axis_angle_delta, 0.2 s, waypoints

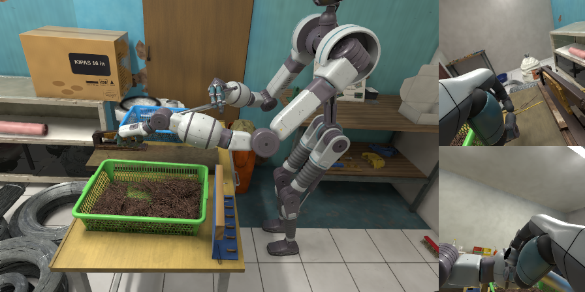R 531 124 292, -10 87 -48, 36 48 80, 25, tips 22 35 153, 30 80 154, 6 81 154. L 954 219 110, 27 -18 -94, -95 -18 -24, 0, tips 24 -44 133, 28 -67 136, 9 -55 81. Base. Camera 634 1310 816, -8 -85 -53, -100 5 8

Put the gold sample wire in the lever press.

right position: 0.0 0.0 0.1; rotation: -0.92 0.40 -0.05 0.6; gripper: 1.0; thumb: 0.0 0.4 -0.1; index: 0.0 0.0 0.0; middle: 0.0 0.0 0.0
left position: 1.6 -0.3 -2.1; rotation: 0.17 -0.97 0.19 0.7; gripper: 0.0; thumb: 0.0 -0.2 -0.1; index: 0.1 0.3 -0.2; middle: 0.0 0.0 0.1
base: 0.0 0.1 0.0
